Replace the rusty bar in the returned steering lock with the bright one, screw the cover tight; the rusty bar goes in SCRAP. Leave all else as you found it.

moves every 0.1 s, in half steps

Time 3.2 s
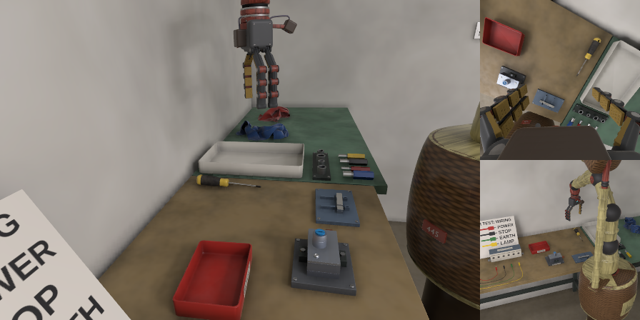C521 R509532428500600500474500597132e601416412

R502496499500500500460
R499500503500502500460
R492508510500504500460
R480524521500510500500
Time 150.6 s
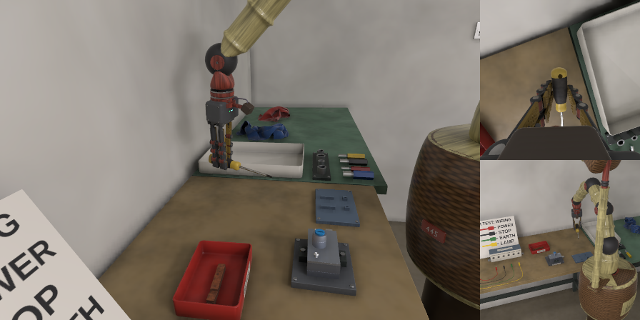C521 R487577452495599510554494584032e569441424

R588488441514552508500
R586488442514552508500
R587488439514552508500
R587488439516554507500
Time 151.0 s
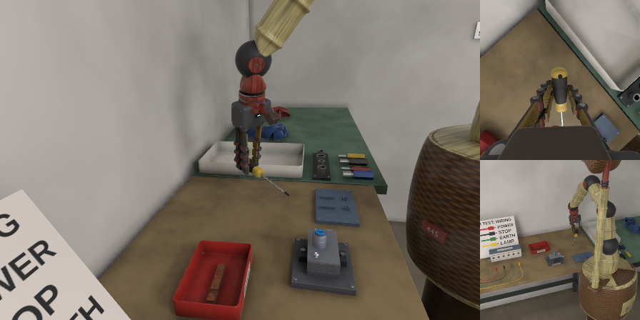C521 R505575439494597523581492558032e581431413

R590488440516554507500
R588490441514554508500
R587490439514554508500
R588490441514552508500
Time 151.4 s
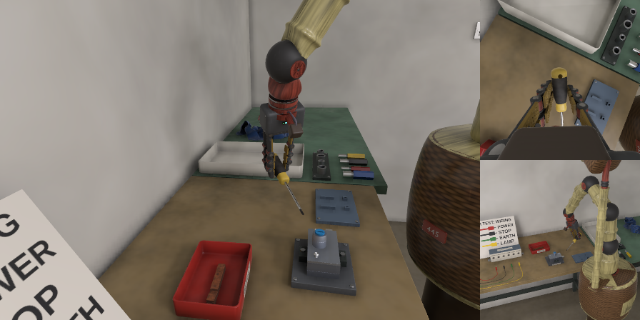C521 R524573427499594535597493521032e591428403

R585492443513550506500
R579494449511548507500
R565498457510540506500
R549502469507530503500
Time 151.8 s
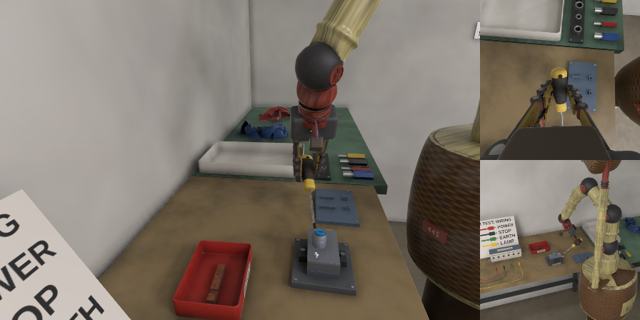C521 R540573416506590544599499488032e597427395

R531506482503520501500
R515506491500512500500
R506502499
hold
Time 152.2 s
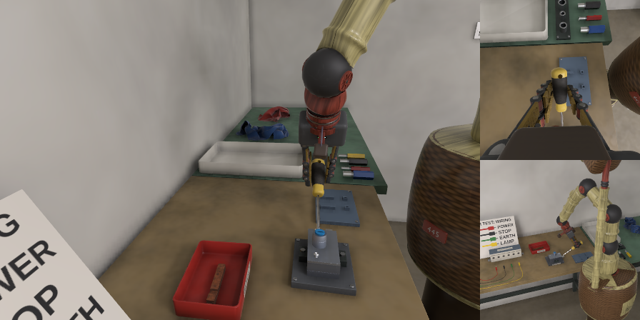C521 R544574413510589544598500478032e597427394

hold
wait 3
R501498502
hold
R502498503
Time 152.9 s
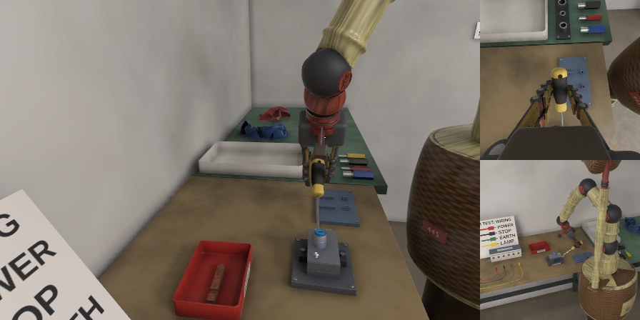C521 R544574413510589544598500478032e597427394

hold
R501498502
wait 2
R501498497
R499496494
